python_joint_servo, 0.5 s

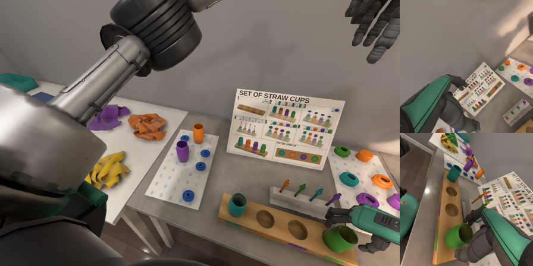R joints 85 77 -115 109 112 -32 -57, 387 -256 97, 4 0 -100, 38 92 2, 65, tips 15 7 125, 24 87 126, 7 86 125, -10 40 66, -21 39 60. L joints 107 4 -66 75 63 -104 63, 488 -78 531, 1 0 -100, -100 0 -1, 83, tips 15 3 124, 24 -97 126, 6 -95 125, -10 -40 66, -22 -39 60. Torso joints 390. Base. Head 28 42. Camera 80 37 614, 64 34 -68, 46 -89 -1
right.servo_j([1.485, 1.344, -2.009, 1.905, 1.956, -0.564, -1.002])
right.gripper.move(0.065)
right.move_thumb(0.015, 0.007, 0.125)
right.move_index(0.024, 0.087, 0.126)
right.move_middle(0.007, 0.086, 0.125)
right.move_ring(-0.010, 0.040, 0.066)
right.move_little(-0.021, 0.039, 0.060)
left.servo_j([1.871, 0.068, -1.156, 1.317, 1.106, -1.823, 1.108])
left.gripper.move(0.083)
left.move_thumb(0.015, 0.003, 0.124)
left.move_index(0.024, -0.097, 0.126)
left.move_middle(0.006, -0.095, 0.125)
left.move_ring(-0.010, -0.040, 0.066)
left.move_little(-0.022, -0.039, 0.060)
torso.move(0.390)
base.move(0.000, 0.000, 0.000)
head.move(0.483, 0.742)

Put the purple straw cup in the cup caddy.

right.servo_j([1.543, 1.388, -1.988, 1.955, 1.929, -0.635, -0.944])
right.move_thumb(0.015, 0.006, 0.125)
right.move_ring(-0.010, 0.041, 0.065)
left.servo_j([1.753, 0.444, -1.274, 1.742, 1.163, -1.692, 1.184])
left.gripper.move(0.075)
left.move_thumb(0.015, -0.001, 0.125)
left.move_index(0.024, -0.092, 0.125)
left.move_middle(0.006, -0.093, 0.125)
left.move_ring(-0.010, -0.040, 0.065)
left.move_little(-0.021, -0.039, 0.060)
torso.move(0.391)
